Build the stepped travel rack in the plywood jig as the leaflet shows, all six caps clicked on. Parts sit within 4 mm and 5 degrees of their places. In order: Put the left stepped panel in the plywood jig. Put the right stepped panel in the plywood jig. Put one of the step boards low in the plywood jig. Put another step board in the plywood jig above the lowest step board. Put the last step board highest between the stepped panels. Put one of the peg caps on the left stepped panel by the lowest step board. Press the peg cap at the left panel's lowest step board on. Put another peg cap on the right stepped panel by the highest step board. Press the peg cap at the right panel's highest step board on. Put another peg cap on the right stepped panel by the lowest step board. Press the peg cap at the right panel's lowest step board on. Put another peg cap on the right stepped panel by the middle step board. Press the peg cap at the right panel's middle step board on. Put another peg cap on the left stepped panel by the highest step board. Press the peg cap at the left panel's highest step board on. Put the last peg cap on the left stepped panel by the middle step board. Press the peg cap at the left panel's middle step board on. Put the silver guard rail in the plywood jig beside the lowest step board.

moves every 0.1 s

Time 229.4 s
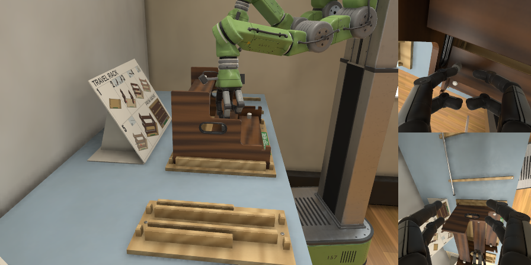C522 R532538590471595491594527481082t518451646i518549647m482549647r482451647e609522617 L523579468503598481480520596026t518521637i518479645m482489609r482511608e592522508

Li500503501
hold
hold
R492510506501500498500t500504500i500496500m500496500r500504500 L501495500i500504501
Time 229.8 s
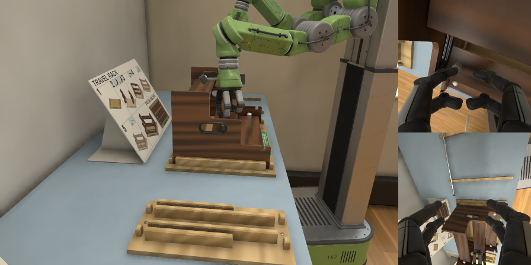C522 R531538590471595491595527481082t518451646i518549647m482549647r482451647e609522616 L523579468503598480480520596026t518521637i518479645m482489609r482511608e592522508

R484522514501499496500t500510500i500491500m500491500r500509500 L503481500
R477531521501499495500t500512500i500488500m500488500r500512500 L510470493500498502500i500501501
R475535525502499495500i500488500m500488500r500512500 L521469487499495505500i500498501
R475538527502499495500t500510500i500488500m500488500r500512500 L533476480498492508500i500497500
